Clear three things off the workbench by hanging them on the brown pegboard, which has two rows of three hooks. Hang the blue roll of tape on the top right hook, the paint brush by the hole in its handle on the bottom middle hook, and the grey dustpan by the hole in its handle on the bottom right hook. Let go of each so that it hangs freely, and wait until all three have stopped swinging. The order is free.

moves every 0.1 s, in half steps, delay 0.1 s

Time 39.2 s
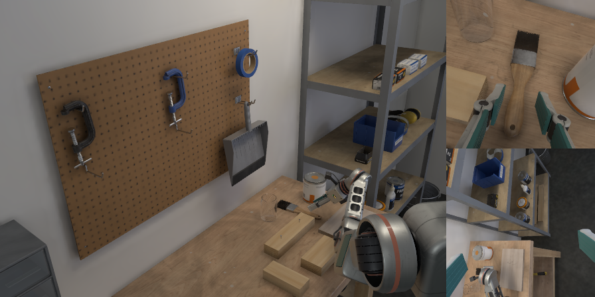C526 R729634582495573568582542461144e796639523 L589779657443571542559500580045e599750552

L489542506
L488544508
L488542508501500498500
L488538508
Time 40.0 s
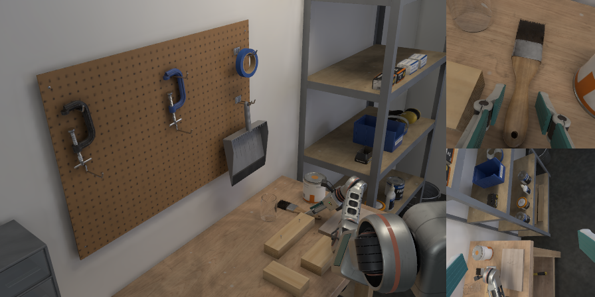C526 R729634582495573568582542461144e796639523 L586790659443571542559500581045e596750552

hold
hold
L500502500500500500460
L500502500500500500460
L500502500500500500460
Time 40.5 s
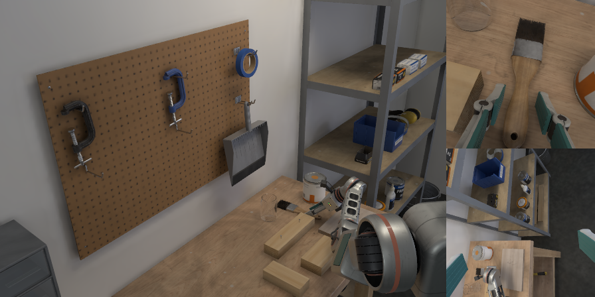C526 R729634582495573568582542461144e796639523 L586790659443571542559500581045e596750552

L500500500500500500472
hold
hold
L500486500
L500462500
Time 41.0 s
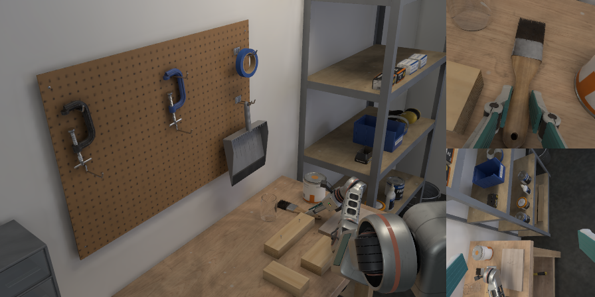C526 R729634582495573568582542461144e796639523 L586791659443571542559500581026e596750552

L500430500
L500400500
L498382495502498501500
L492376488502496501500
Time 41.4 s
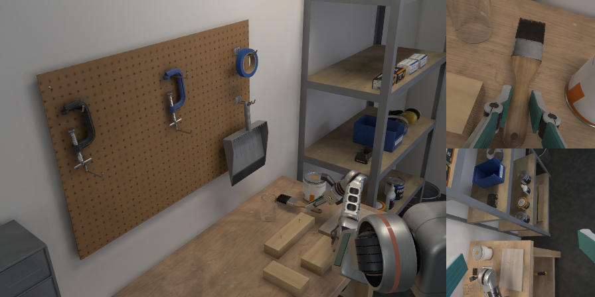C526 R729634582495573568582542460144e796639523 L586779659444571542559499580026e596749553

L485380474504490502500
L475386457507484503500
L464394437510476502500
L452398419514470504500
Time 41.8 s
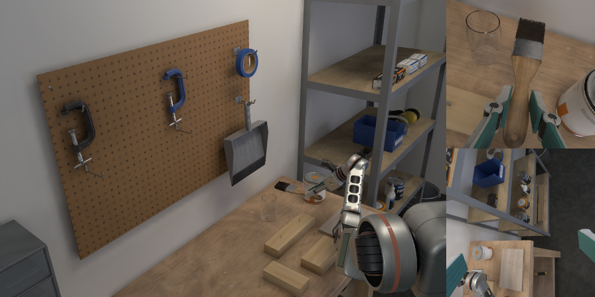C526 R729634582495573568582542460144e796639523 L583760655441570541555497583026e599747554

L443402408516466504500
L441404405516464504500
L438406406516464504500
L434406409516464503500
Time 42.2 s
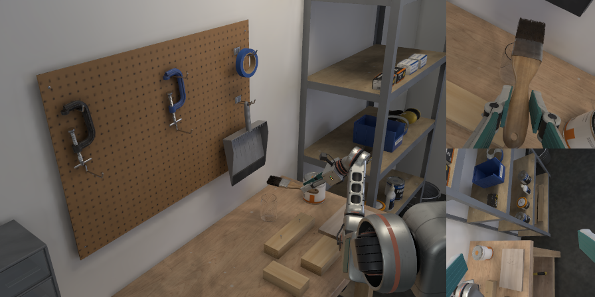C526 R729634582495573568582542460144e796639523 L575744640434566537540490591026e602751551

L432406410516464503500
L428404413516464503500
L428404415516464504500
L426404418516464504500
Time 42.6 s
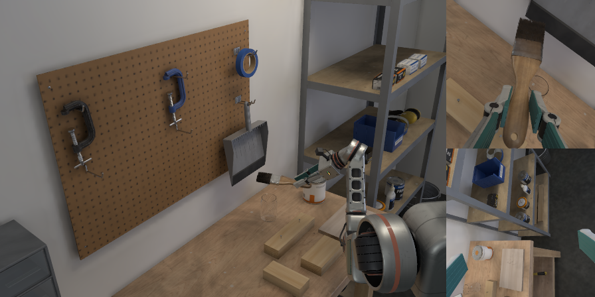C526 R729634582495573568582542460144e796639523 L564729626428562529523481596026e605751551

L423404421516466504500
L419404424516466503500
L416406427516466503500
L415406429516466503500
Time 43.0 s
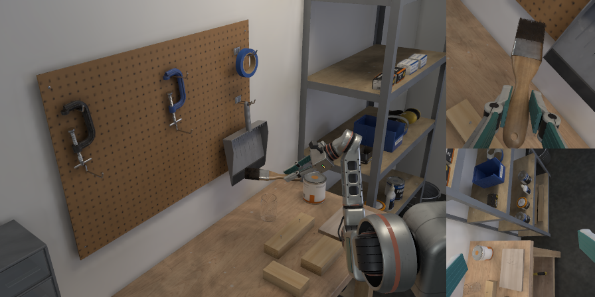C526 R729634582495573568582542461144e796639523 L551713613422559520505473596026e604746554

L414406433516466503500e473448532
L409404433516466504500e469442532
L406404436516466504500e469436532
L407406438516466504500
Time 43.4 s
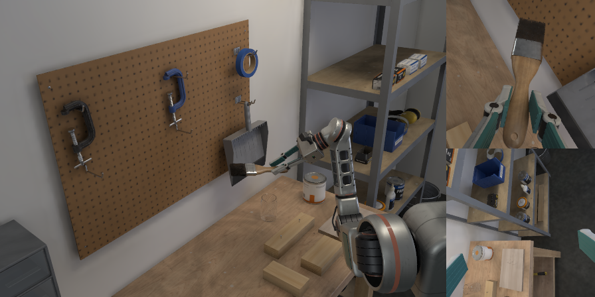C526 R729634582495573568582542461144e796639523 L537698602419557510487464593026e600738559

L405408442516468503500
L404408446516468503500e445424527
L400408449516468504500e440422522
L398408450516468504500e429420518
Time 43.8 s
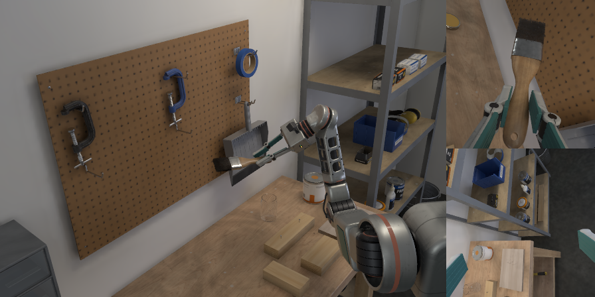C526 R729634582495573568582542461144e796639523 L521683593417556500471456585026e593726564

L397410452516470504500e421420512
L396410453516472504500
L394412457514476504500
L393414461514478504500
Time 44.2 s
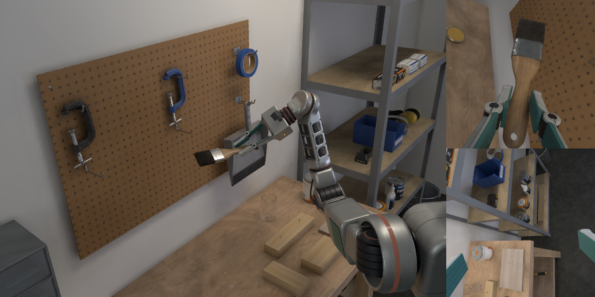C526 R729634582495573568582542461144e796639523 L505669585417555490457449575026e581712567

L389414464512478503500
L389414466512478503500
L390422473510480502500
L396434484510482502500
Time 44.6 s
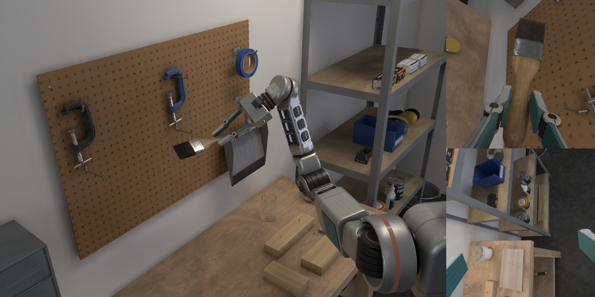C526 R729634582495573568582542461144e796639523 L487655580419556483448444565026e568696565

L404452500509484504500
L413470521509486504500
L420486540509486504500
L428500552507488503500
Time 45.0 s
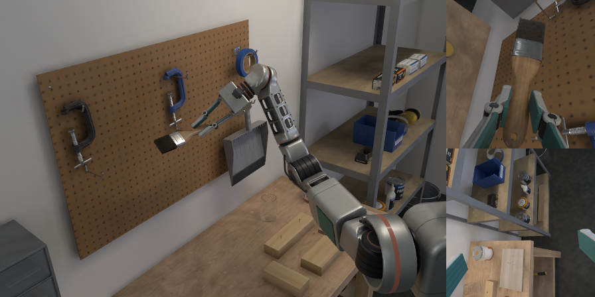C526 R729634582495573568582542461144e796639523 L471647580420556477442441557026e558681560

L442508549506492502500
L464512534504496502500
L482510521
hold
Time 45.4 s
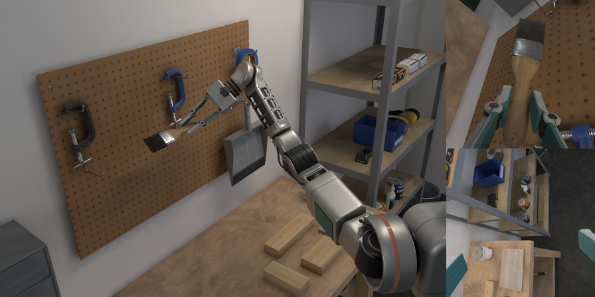C526 R729634582495573568582542461144e796639523 L462648586421556474440439552026e552667553

hold
hold
hold
L497506503499500502500
L495514507
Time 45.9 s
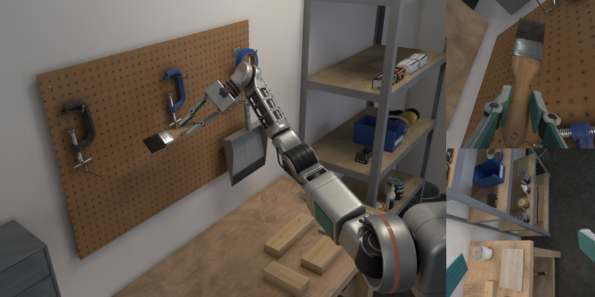C526 R729634582495573568582542460144e796639523 L462648587421556475440439552026e552667553

L492518508
L492518508499500502500
L493516506
L493516506
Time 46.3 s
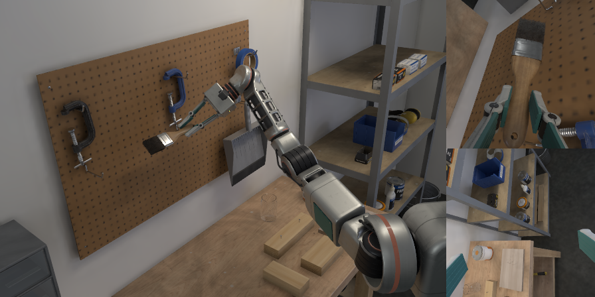C526 R729634582495573568582542461144e796639523 L461651588421555475441438552026e552669554

L493516506
L492518508
L492520508
L492520508502498501500
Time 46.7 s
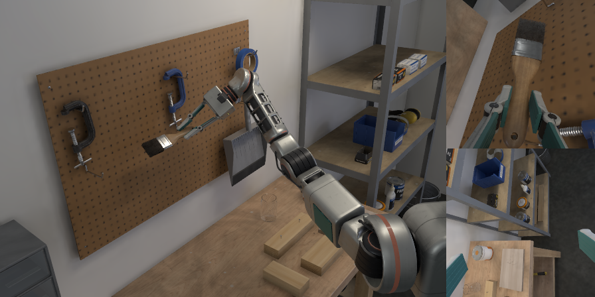C526 R729634582495573568582542461144e796639523 L459654589421555475441438552026e551671554

L496518505508494501500
L499516502515488500500
L503514499522482500500
L506512496527476498500
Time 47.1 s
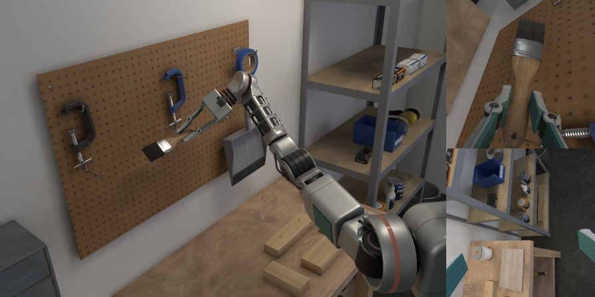C526 R729634582495573568582542461144e796639523 L459657590421556474439436546026e551673554

L508512497529474499500
L508512497531474498500
L508512497531476498500
L507512499531478498500
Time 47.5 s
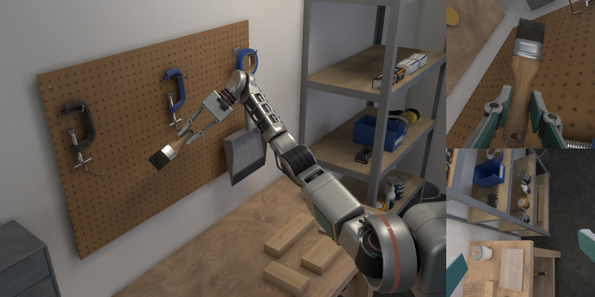C526 R729634582495573568582542461144e796639523 L460659589425561473433430526026e551668553

L509512499534478497500
L509514499534476497500
L508514501535476495500
L506514502535478495500
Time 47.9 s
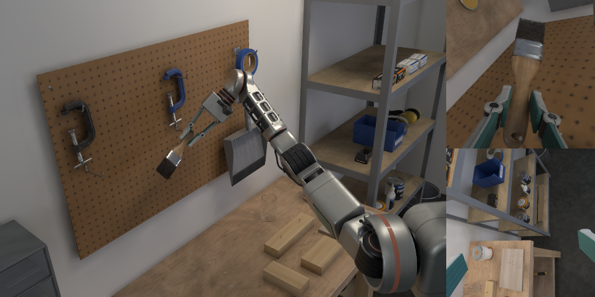C526 R729634582495573568582542460144e796639523 L461661589430567476430428504026e551667552

L506514502535480495500
L505514504535482495500
L507514505535482495500
L507514505535482495500
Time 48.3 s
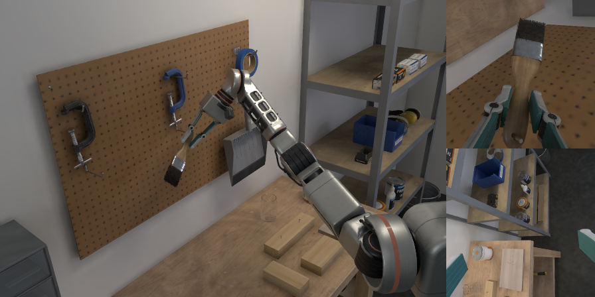C526 R729634582495573568582542460144e796639523 L462663590434573482429432482026e551666552

L507514505536482496500
L506512507537484494500
L505512509537484494500
L505512509537486494500
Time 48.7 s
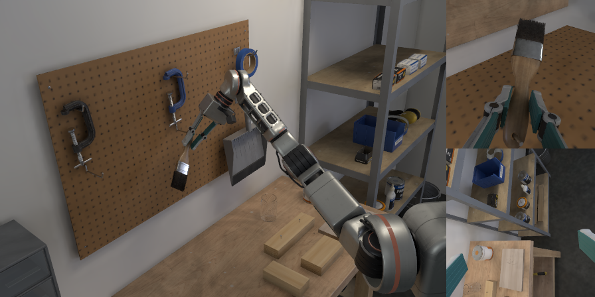C526 R729634582495573568582542460144e796639523 L463666591437578492430440462026e553669554

L503512508537486494500
L504512510537488494500
L503510512538488492500
L503510512538490492500
